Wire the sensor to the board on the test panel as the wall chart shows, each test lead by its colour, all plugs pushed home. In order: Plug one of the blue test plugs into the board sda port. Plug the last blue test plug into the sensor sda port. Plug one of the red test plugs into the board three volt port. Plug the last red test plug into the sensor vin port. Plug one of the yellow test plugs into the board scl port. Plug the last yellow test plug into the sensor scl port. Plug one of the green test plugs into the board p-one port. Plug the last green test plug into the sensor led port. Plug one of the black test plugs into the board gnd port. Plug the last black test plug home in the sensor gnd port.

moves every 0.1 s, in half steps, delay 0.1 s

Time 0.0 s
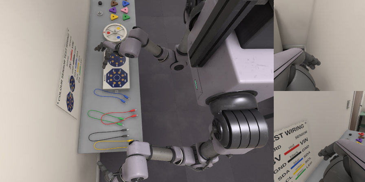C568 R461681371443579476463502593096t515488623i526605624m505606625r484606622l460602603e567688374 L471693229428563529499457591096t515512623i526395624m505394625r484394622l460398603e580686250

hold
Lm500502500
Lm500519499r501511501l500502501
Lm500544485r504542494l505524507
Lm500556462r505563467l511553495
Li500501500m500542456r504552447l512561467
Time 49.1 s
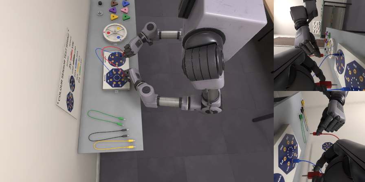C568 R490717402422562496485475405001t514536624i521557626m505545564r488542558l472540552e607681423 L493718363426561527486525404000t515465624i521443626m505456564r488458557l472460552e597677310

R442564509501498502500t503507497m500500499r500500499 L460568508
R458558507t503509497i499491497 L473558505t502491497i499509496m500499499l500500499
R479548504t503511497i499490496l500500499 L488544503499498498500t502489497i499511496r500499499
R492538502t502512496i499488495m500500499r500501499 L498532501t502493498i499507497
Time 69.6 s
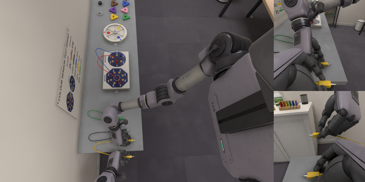C568 R502750272561579497477515404001t515534625i521558626m505544574r489540566l473538559e545681320 L500737249561579507530485406001t515465624i521443625m505456564r488458558l473461553e552681213

R498452501499500503500t501507498i500494498 L496414505501502521500t502493498l500499499
R497432502499498510500t501507498i499493498m500500497r500500497 L495410508502502529500t502491497i499508497m500500499r500499499
R495416503499498517500t501508498i499491497m500500497r500500497l500500498 L495418508501504537500t502489497i499509497l500499499
R491404505498498527500t502510497i499489496m500500497l500500498 L492440510501504539500t502488496i499511496
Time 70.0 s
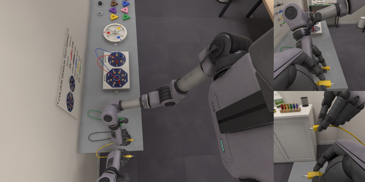C568 R501740272559581497477514404000t514536624i521558626m505544571r489540563l473538556e550682319 L499722249549587507531489406001t515465624i521443625m505456564r488458557l472460552e558684213

R488402507496496535500t502512496i499488495m500500497r500500497l500500498 L492466510502504538500t503487495i499512495r500500499l500500499
R486406508495496538500t503513496i499487495m500500497r500501497l500501498 L492486510502504538500t503486495i499515494m500499499
R486420508495496538500t503515495i499486494m500500497l500501498 L494496509502504541500t503491497i499510496
R486446508495496538500t504516495i499485494m500500497r500501498l500501498 L494500509502502541500t502495499i499506498
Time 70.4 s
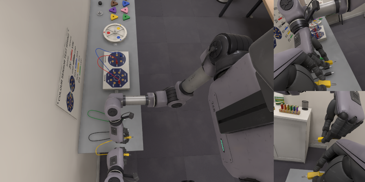C568 R498721273538592496476506403000t514536624i521557625m505544567r489540559l473538554e558685319 L496714251523597506530499405000t515464623i521443625m505455563r488457556l472460551e565686214

R486470508494496541500m500500497r500501498l500501498 L494500509502502541500m500500501
R486488508494496541500m500501498 L494500509501504539500m500501501r500500501l500500501
R485496509495496538500t503510497i499489496m500501498r500501499l500501499 L494502509501504539500t502494498
R485500509496496540500t503506498i499493497r500501499l500501499 L494502509502502541500
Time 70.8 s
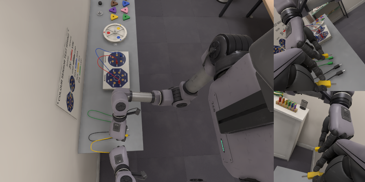C568 R494714275511599493478496402000t514537624i521557625m505544564r488542556l472539552e565687320 L494714253495600507527508404001t515465624i521443625m505455563r488457556l472460551e575687215

R487502510496496540500m500501500r500501500l500501500 L494502509502502541500
R487502510494496541500t503507498i499492497m500500501 L494502509502504541500
R485502509494496541500i499493498 L491502508502504541500
R485502509494496541500t502508498 L491504508500502542500
